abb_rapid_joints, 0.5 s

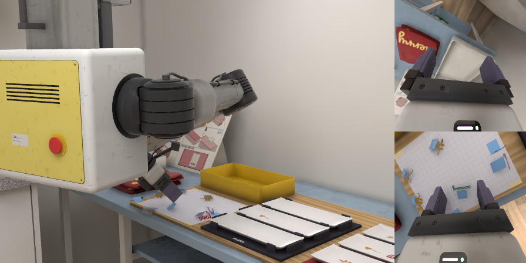R joints 92 -4 -120 114 65 -102 -19, 381 3 62, 51 -43 -74, -62 -78 2, 64. L joints 76 82 -66 115 93 -101 34, 407 450 236, 0 0 -100, 0 100 0, 94. Torso joints 376. Base. Camera -752 -802 475, 83 53 -17, 53 -85 -1
T_ROB_R: MoveAbsJ [91.8,-3.9,-120.2,114.4,65.3,-101.8,-19.1], vmax, fine, tool0;
T_ROB_R: g_MoveTo 64.5;
T_ROB_L: MoveAbsJ [76.5,81.5,-65.8,115.4,92.9,-100.7,33.7], vmax, fine, tool0;
T_ROB_L: g_MoveTo 94.0;
Set_torso [376.1];
Set_base [0.0,0.0,0.0];

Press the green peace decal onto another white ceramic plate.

T_ROB_R: MoveAbsJ [89.9,-6.2,-124.8,112.0,61.4,-103.8,-16.0], vmax, fine, tool0;
